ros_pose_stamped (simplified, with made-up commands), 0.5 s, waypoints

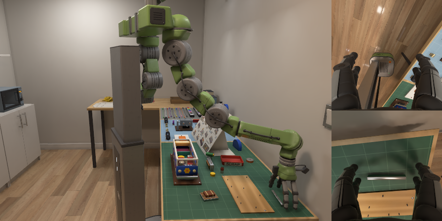R 428 -538 825, 0 0 -100, -44 -90 0, 126, tips 19 -74 147, 18 74 147, -18 74 147, -18 -74 147. L 69 547 1006, 0 0 -100, 100 1 0, 126, tips 18 74 147, 18 -74 147, -18 -74 147, -18 74 147. Base. Camera -375 -1106 1407, 39 89 -24, 92 -40 0
right_pose: {position: {x: 0.4284, y: -0.5382, z: 0.8248}, orientation: {x: -0.974, y: 0.227, z: 0.002, w: 0.002}}
right_gripper: {position: 0.1261}
right_thumb: {thumb_x: 0.0186, thumb_y: -0.0735, thumb_z: 0.1469}
right_index: {index_x: 0.0184, index_y: 0.0735, index_z: 0.1466}
right_middle: {middle_x: -0.0184, middle_y: 0.0736, middle_z: 0.1469}
right_ring: {ring_x: -0.0184, ring_y: -0.0735, ring_z: 0.1466}
left_pose: {position: {x: 0.0685, y: 0.5474, z: 1.0061}, orientation: {x: 0.702, y: 0.712, z: -0.001, w: 0.002}}
left_gripper: {position: 0.1261}
left_thumb: {thumb_x: 0.0184, thumb_y: 0.0740, thumb_z: 0.1466}
left_index: {index_x: 0.0184, index_y: -0.0741, index_z: 0.1465}
left_middle: {middle_x: -0.0184, middle_y: -0.0741, middle_z: 0.1465}
left_ring: {ring_x: -0.0184, ring_y: 0.0741, ring_z: 0.1465}
base: {forward: 0.0000, left: 0.0000, turn_left: 0.000}

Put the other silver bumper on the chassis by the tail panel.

right_pose: {position: {x: 0.4285, y: -0.5382, z: 0.8160}, orientation: {x: -0.974, y: 0.227, z: -0.002, w: 0.000}}
right_thumb: {thumb_x: 0.0186, thumb_y: -0.0715, thumb_z: 0.1469}
right_index: {index_x: 0.0184, index_y: 0.0706, index_z: 0.1466}
right_middle: {middle_x: -0.0184, middle_y: 0.0716, middle_z: 0.1469}
right_ring: {ring_x: -0.0184, ring_y: -0.0705, ring_z: 0.1466}
left_pose: {position: {x: 0.0682, y: 0.5477, z: 1.0059}, orientation: {x: 0.702, y: 0.712, z: -0.002, w: 0.002}}
base: {forward: -0.0004, left: -0.0002, turn_left: 0.000}
